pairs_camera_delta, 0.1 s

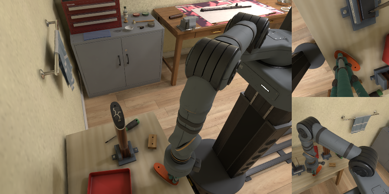R 113 326 716, 1 70 72, -74 48 -46, 8. Base. Camera 777, 0 -70 -71

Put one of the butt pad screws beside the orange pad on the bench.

position x=+0 y=+0 z=+0 grip=+10 | base forward=+0 left=+0 turn_left=+0.0
